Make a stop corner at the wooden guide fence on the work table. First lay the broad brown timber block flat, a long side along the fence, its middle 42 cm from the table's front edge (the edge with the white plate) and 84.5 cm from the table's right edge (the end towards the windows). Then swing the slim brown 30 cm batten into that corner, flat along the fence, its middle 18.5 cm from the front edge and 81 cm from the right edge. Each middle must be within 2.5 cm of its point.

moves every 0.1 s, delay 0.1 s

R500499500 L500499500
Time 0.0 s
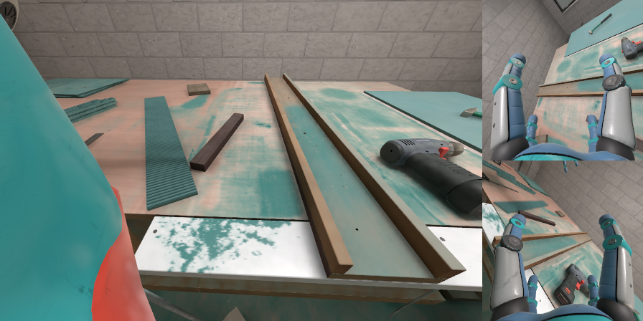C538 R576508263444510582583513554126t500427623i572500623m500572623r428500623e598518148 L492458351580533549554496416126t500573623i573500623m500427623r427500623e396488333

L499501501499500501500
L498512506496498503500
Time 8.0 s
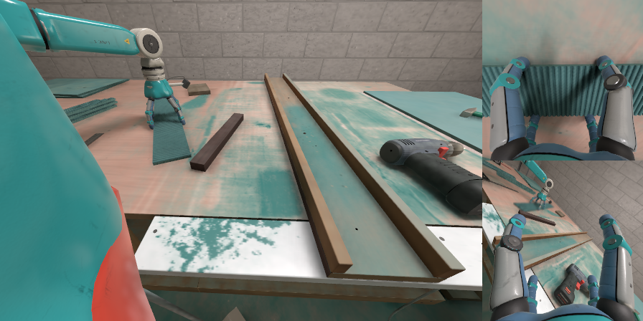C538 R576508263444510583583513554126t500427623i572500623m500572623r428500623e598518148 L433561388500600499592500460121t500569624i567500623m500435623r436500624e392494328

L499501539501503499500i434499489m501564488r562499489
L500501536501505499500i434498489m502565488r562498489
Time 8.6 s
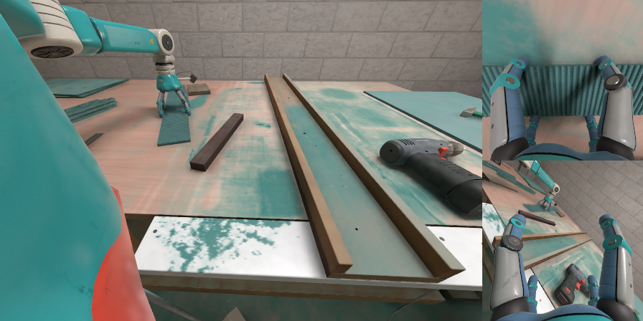C538 R576508263444510583583513554126t500427623i572500623m500572623r428500623e598518148 L434561408499600499586500450121t500569624i567500623m500435623r436500624e412496340

L510501509501513499500i434498489m502565488r562498489
L509501506501514499500i434498489m502565488r562498489
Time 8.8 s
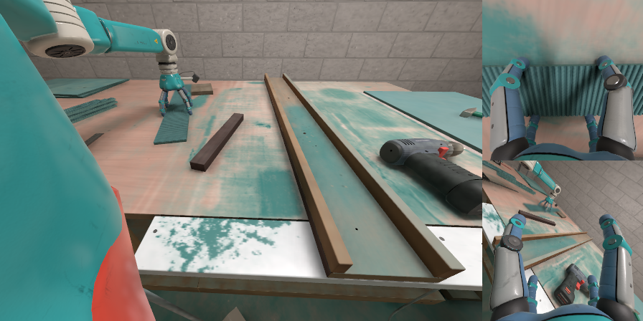C538 R576508263444510582583513554126t500427623i572500623m500572623r428500623e598518148 L436561411499600499582500443121t500569624i567500623m500435623r436500624e416496342

L506501505501514499500i434498489m502565488r562498489
L504501505501514499500i434498489m502565488r562498489
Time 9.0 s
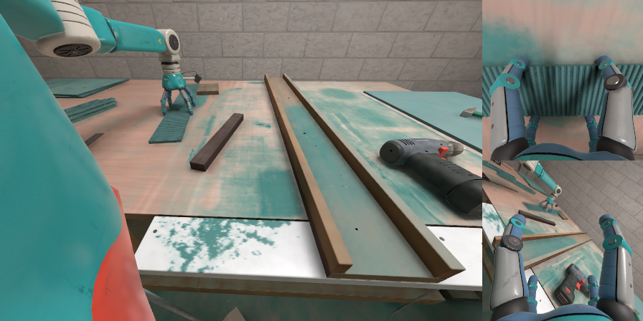C538 R576508263444510582583513554126t500427623i572500623m500572623r428500623e598518148 L437561411499600499578500437121t500569624i567500623m500435623r436500624e418496343

L503501505501514499500t501463502i434498489m502565488r562498489
L503501504501514499500i434498489m502565488r562498489
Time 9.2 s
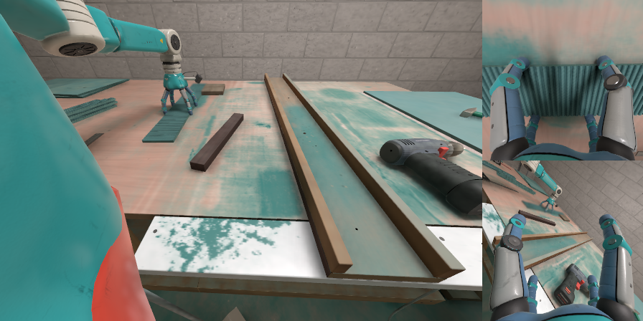C538 R576508263444510582583513554126t500427623i572500623m500572623r428500623e598518148 L438561412499600499571500430121t500569624i567500623m500435623r436500624e420495344

L505501503501514499500t501463502i434498489m503565488r561498489
L507501502501514499500t501463502i434498489m503565487r561497489
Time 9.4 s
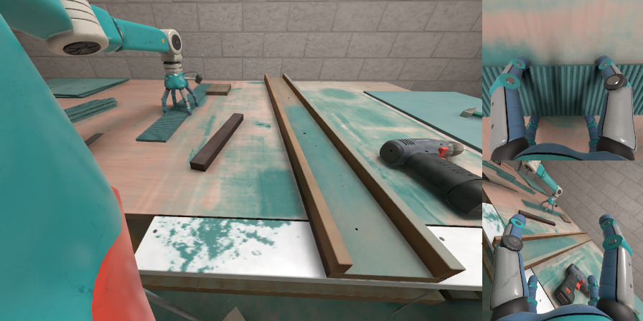C538 R576508263444510582583513554126t500427623i572500623m500572623r428500623e598518148 L438561413499600499562500422121t500569624i567500623m500435623r436500624e422495345

L510501501501514499500i434497489m503565487r561497489
L514501498501514499500i434497489m503565487r561497489
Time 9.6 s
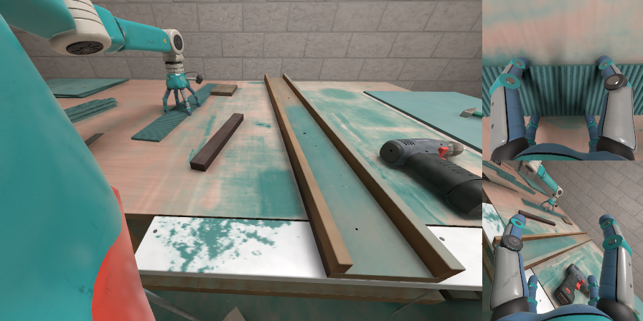C538 R576508263444510582583513554126t500427623i572500623m500572623r428500623e598518148 L440561414499600499555500416121t500569624i567500623m500435623r436500624e423495345

L519501494501514499500i434497489m503565487r561497489
L524501489501512499500t501464502i434497489m503565487r561497489
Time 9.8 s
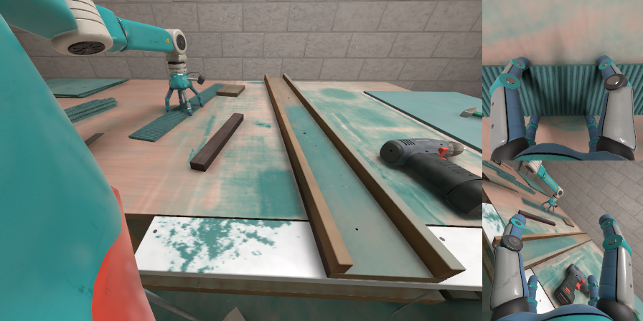C538 R576508263444510582583513554126t500427623i572500623m500572623r428500623e598518148 L442561413499600499549500413121t500569624i567500623m500435623r436500624e424495345

L527501486501510499500t501464502i434497489m503565487r561497489
L528501484500507499500t501464502i434497489m503565487r561497489
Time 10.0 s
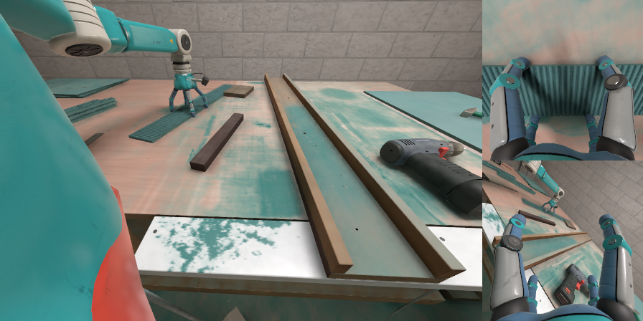C538 R576508263444510582583513554126t500427623i572500623m500572623r428500623e598518148 L448561411499600500540500408121t500569624i567500623m500435623r436500624e423496345

L526501484500505499500t501464502i433497489m503565487r561497489
L521501485501504499500t501464502i433497489m503565487r561497489
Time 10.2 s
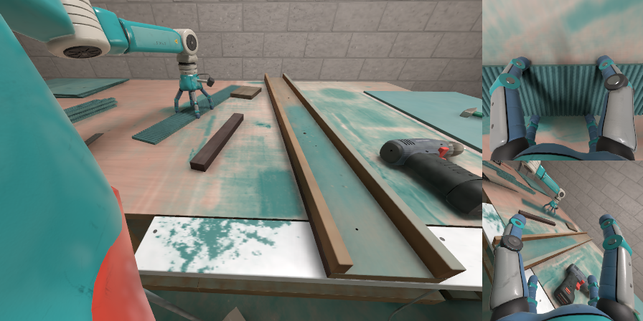C538 R576508263444510582583513554126t500427623i572500623m500572623r428500623e598518148 L454561408499600499536500407121t500569624i567500623m500435623r436500624e422496344

L515501488t501464502i433497489m503565487r561497489
L509501493500502499500t501464502i433497489m503565487r561497489
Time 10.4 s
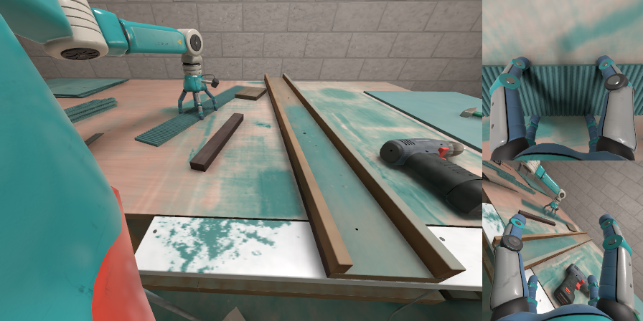C538 R576508263444510582583513554126t500427623i572500623m500572623r428500623e598518148 L458561405499600500534500406121t500569623i567500623m500435623r436500624e422497344

Lt501464502i433497488m503565487r560497489
Lt501464502i433497488m504565487r560497489
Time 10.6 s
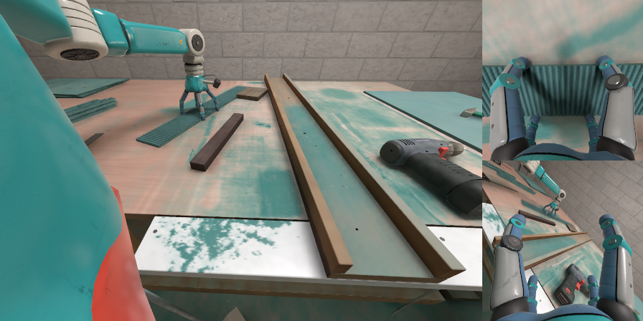C538 R576508263444510582583513554126t500427623i572500623m500572623r428500623e598518148 L459561404499600500534500406121t500570623i567500623m500435623r436500624e422497344

Lt501464502i433497488m504565487r560497489
L501501496t501464503i433497489m504565487r560497490
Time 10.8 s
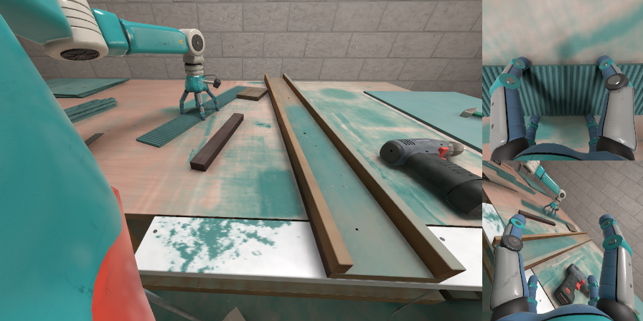C538 R576508263444510582583513554126t500427623i572500623m500572623r428500623e598518148 L459561404499600500534500406121t500570623i567500623m500435623r436500624e422497344

L497502485501505498500t501464503i433497489m504565487r560497490
L492502474501508498500t501464503i433497489m504565487r560497490
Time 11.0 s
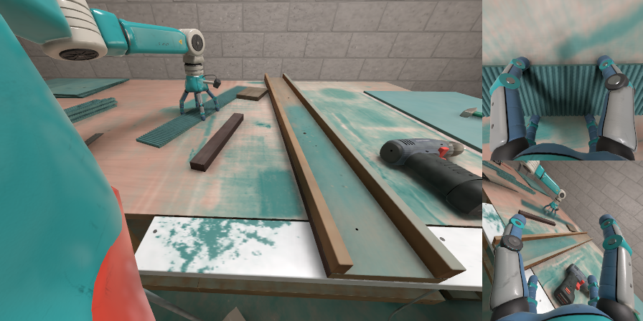C538 R576508263444510582583513554126t500427623i572500623m500572623r428500623e598518148 L459561403499600500534500406122t500570623i567500623m500435623r436500624e421497343

L490502467501510498500t501464503i433497489m504566487r559497490
L490502465501510498500t501464503i433497489m504566487r559497490
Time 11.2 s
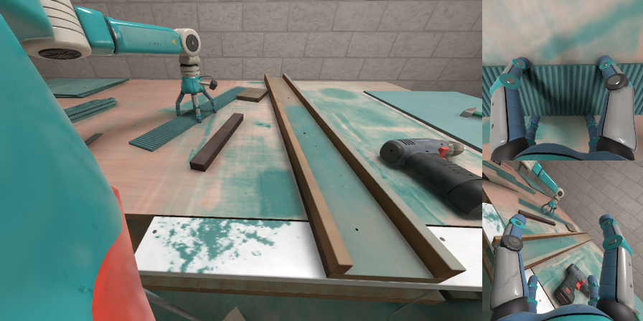C538 R576508263444510582583513554126t500427623i572500623m500572623r428500623e598518148 L457561399499600500532500405122t500570623i567500623m500435623r436500624e415497341

L490502464500510498500t501464503i433497489m504566487r559497490
L490502464500510498500t501464503i433497489m504566487r559497490
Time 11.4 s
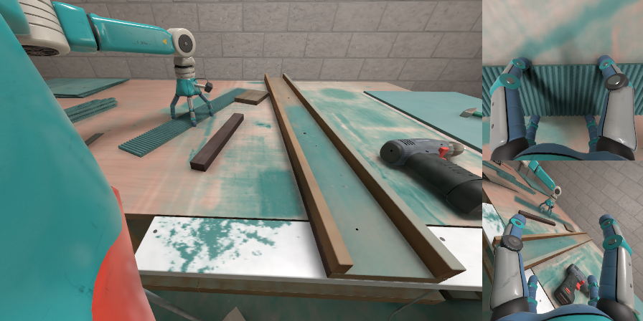C538 R576508263444510582583513554126t500427623i572500623m500572623r428500623e598518148 L454561391499600500528500404122t500570623i567500623m500435623r436500624e408495339

L491502464501510498500t501464503i433497488m504566487r559497490
L492502463501509498500t501464503i433497488m504566487r559497490
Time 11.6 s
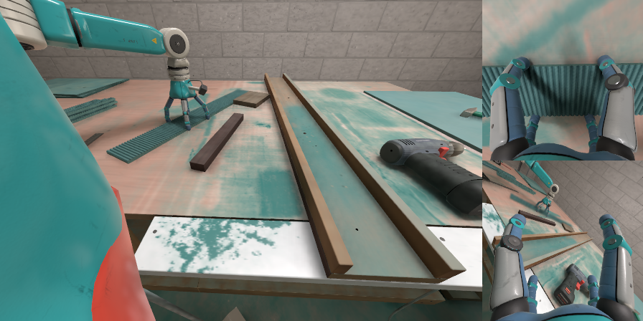C538 R576508263444510582583513554126t500427623i572500623m500572623r428500623e598518148 L451561384499600500525500403122t500570623i567500623m500435623r436500624e402493336

L493502464500508498500t501464503i433497488m504566487r559497490
L494502467500508498500t501464503i433497488m504566487r559497490
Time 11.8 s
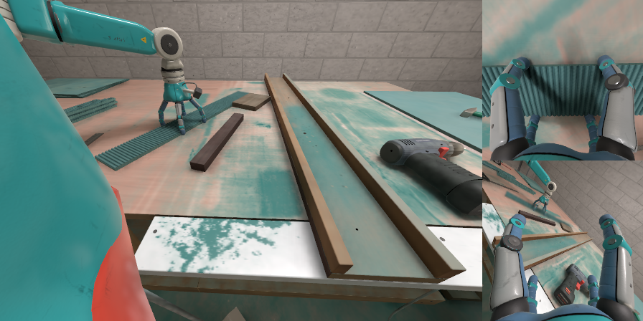C538 R576508263444510582583513554126t500427623i572500623m500572623r428500623e598518148 L449560377499600500523500403122t500570623i567500623m500435623r436500624e397490333

L496502472501508498500t501464503i433497489m504566487r559497491
L497502477t501464503i433497489m504566487r558497491
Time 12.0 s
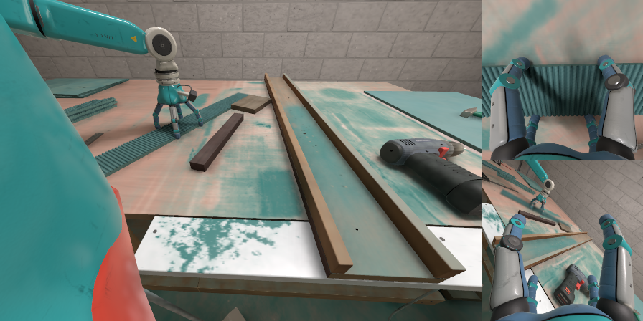C538 R576508263444510582583513554126t500427623i572500623m500572623r428500623e598518148 L448560371499600500521500402122t500570623i567500623m500435623r436500624e393487331

L499502486t501464503i433497489m504566487r558497491
L501502493t501464503i433497489m504566487r558497491
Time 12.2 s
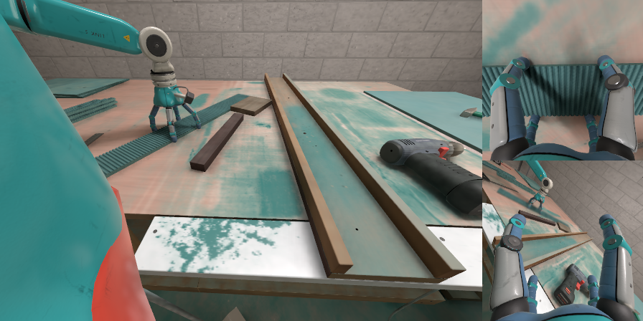C538 R576508263444510582583513554126t500427623i572500623m500572623r428500623e598518148 L447560367499600500521500402122t500570623i567500623m500435623r436500624e391485329

Lt501464503i433497489m505566487r558497491
Lt501464503i433497489m505566487r558497491
